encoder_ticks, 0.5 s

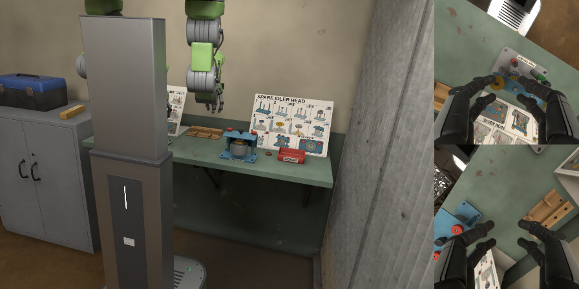R joints -10 -8 58 66 112 157 79, 494 -122 203, 0 0 -100, 72 69 0, 39, tips 18 -28 146, 18 28 146, -18 27 146, -18 -27 146. L joints -10 -27 53 89 116 153 64, 396 140 156, 0 0 -100, -46 89 1, 38, tips 18 27 147, 18 -27 147, -18 -27 147, -18 27 147. Torso joints 835. Base. Camera -987 -561 626, 89 25 -37, 28 -96 4
1929,1958,2710,2795,3327,3830,2949,39,18,-28,146,18,28,146,-18,27,146,-18,-27,146,1929,1736,2648,3062,3365,3784,2774,38,18,27,147,18,-27,147,-18,-27,147,-18,27,147,835,0,0,2048

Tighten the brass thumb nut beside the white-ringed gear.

1929,1963,2698,2805,3318,3839,2941,39,18,-27,146,18,27,146,-18,27,146,-18,-27,146,1927,1797,2541,3138,3286,3871,3403,38,18,27,147,18,-28,147,-18,-27,147,-18,27,147,835,0,0,2048
